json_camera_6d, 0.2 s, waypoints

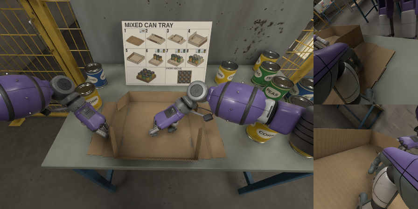R 22 119 551, -15 67 73, -92 17 -35, 29, tips 16 17 107, 16 77 107, 6 44 74, -10 40 66. L -230 122 554, 6 67 74, -86 -35 38, 30, tips 17 -15 107, 16 -77 108, 6 -43 75, -10 -40 66. Base. Head 1 50. Camera 1352, 0 -64 -77
{"right": {"position": [0.022, 0.119, 0.551], "rotation": [0.360, 0.721, -0.592, -0.921, 0.172, -0.351], "gripper": 0.029, "thumb": [0.016, 0.017, 0.107], "index": [0.016, 0.077, 0.107], "middle": [0.006, 0.044, 0.074], "ring": [-0.010, 0.040, 0.066]}, "left": {"position": [-0.230, 0.122, 0.554], "rotation": [-0.511, 0.658, -0.552, -0.858, -0.349, 0.377], "gripper": 0.030, "thumb": [0.017, -0.015, 0.107], "index": [0.016, -0.077, 0.108], "middle": [0.006, -0.043, 0.075], "ring": [-0.010, -0.040, 0.066]}, "base": [0.000, 0.000, 0.000], "head": [0.012, 0.873]}

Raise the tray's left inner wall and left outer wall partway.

{"right": {"position": [0.023, 0.127, 0.557], "rotation": [0.352, 0.715, -0.604, -0.921, 0.151, -0.359], "gripper": 0.031, "thumb": [0.017, 0.014, 0.107], "index": [0.016, 0.078, 0.107], "middle": [0.006, 0.044, 0.074], "ring": [-0.010, 0.040, 0.066]}, "left": {"position": [-0.223, 0.105, 0.535], "rotation": [-0.516, 0.656, -0.552, -0.855, -0.348, 0.385], "gripper": 0.029, "thumb": [0.016, -0.017, 0.107], "index": [0.016, -0.077, 0.108], "middle": [0.006, -0.044, 0.074], "ring": [-0.010, -0.040, 0.066]}, "base": [0.000, 0.000, -0.001], "head": [0.003, 0.871]}
